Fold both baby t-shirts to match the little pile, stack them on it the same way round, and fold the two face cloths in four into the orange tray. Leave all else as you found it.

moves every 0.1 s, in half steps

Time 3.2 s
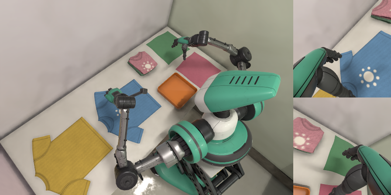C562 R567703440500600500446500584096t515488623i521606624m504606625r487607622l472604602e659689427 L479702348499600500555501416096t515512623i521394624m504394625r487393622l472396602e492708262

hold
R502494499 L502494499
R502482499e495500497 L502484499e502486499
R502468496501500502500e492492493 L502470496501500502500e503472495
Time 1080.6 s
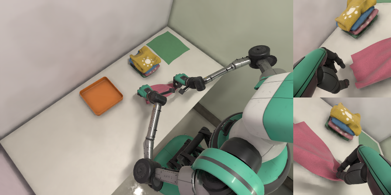C562 R565734395495600507444491583000t514538625i517551626m507545563r490543556l478542551e658658399 L516729373495600508548509413016t512474625i519431625m506456574r490460565l478460558e515691264

R507508487496506496500 L487490485497498497500t502500500e486490492
R507508487 L487490485496498499500i498501500l500501501
R505508489496504499500 L486490483494498497500i497501500
R507510490496504499500 L486488483
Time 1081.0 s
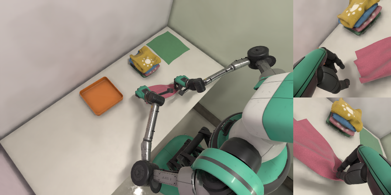C562 R566736392497600505447494585000t514538625i517551626m507545563r490543556l478542551e657659399 L513727370497600505550506413015t514475625i516432625m506456574r490460566l478461559e513689262

R505510489496504499500 L487490482496498499500t501500500
R505512489497504497500 L488492480496496499500
R505512489496502496500e493500502 L487490482494496497500
R505514491496502496500e493498502 L487492482
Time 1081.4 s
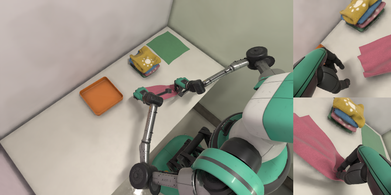C562 R568739390499600502449498586000t514538625i517551626m507545563r490543556l478542551e656660399 L510725366498600502552502414015t515475625i515432625m506456574r490460566l478461559e511688260

R504512493496504499500 L488492483497498497500
R504510493 L493494485
R504508496499502499500 L494494486497500497500
R503506497 L496496490
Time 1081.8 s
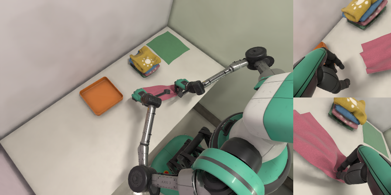C562 R569741389500600500450499587000t514538625i517551625m507545563r490543556l478542551e655661399 L509724363500600500552500415015t515475625i515432625m506456574r490460566l478461559e510687257

R501504499499500499500
hold
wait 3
Rt504528488i505475487m500500502r500500501l500500501
Rt502509495i501496497m500499506r500499504l501499504
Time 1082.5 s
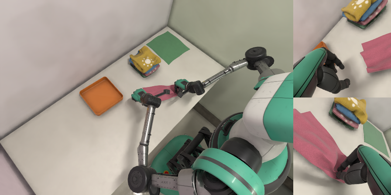C562 R569741389500600500450500587000t514538625i517551626m507545563r490543556l478542551e655661399 L509724362500600500552500415015t515475625i515432625m506456574r490460566l478461559e510687257

Rt501492499i498514501m500497508r500498508l501498507
Rt501488499i498518500m500499508r500499505
Rt501486500i498516499m499500506
Rt500492500i499507499r500500502l500500502
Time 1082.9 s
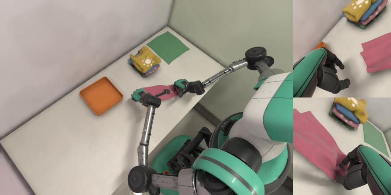C562 R569741389500600500450500587011t515529624i515567625m507543573r490541563l479539558e655661399 L509724362500600500552500415015t515475625i515432625m506456574r490460566l478461559e510687257

Ri500501500
Rt500501500i500498500r500500502
Ri500498500r500500502
hold
Rr500499501
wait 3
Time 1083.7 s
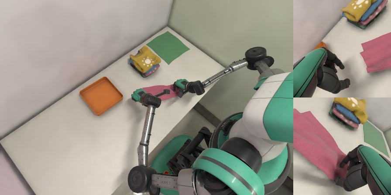C562 R569741389500600500450500587013t515527624i515567625m506543574r490540566l479540559e655661399 L509724362500600500552500415015t515475625i515432625m506456574r490460566l478461559e510687257

R500494500
R500486500
R500478500
R503474500
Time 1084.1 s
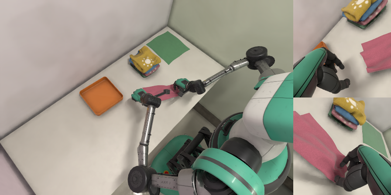C562 R569738389500600500450500587013t515527624i515567625m506543574r490540566l479540559e656660399 L509724362500600500552500415015t515475625i515432625m506456574r490460566l478461559e510687257

R503472503
R504470504500498500500
R506472506500494500500
R511472508500492500500
